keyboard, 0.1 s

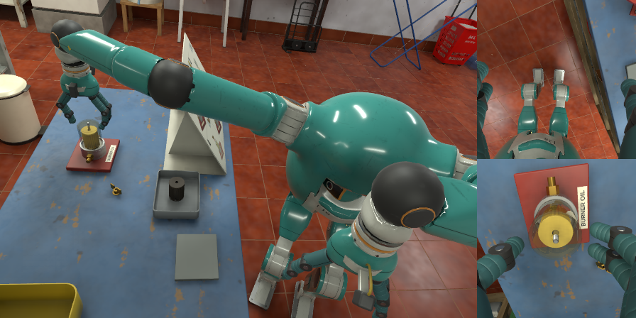R -337 564 716, 0 100 1, 100 0 0, 65, tips 0 -42 145, 12 40 147, -12 40 146. L 223 470 233, 0 100 0, -94 0 33, 126, tips 0 75 145, 12 -74 147, -12 -74 147. Base. Camera 1479, 10 67 74, 99 -15 0

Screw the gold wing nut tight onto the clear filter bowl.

R> d9 r9 s12 q5
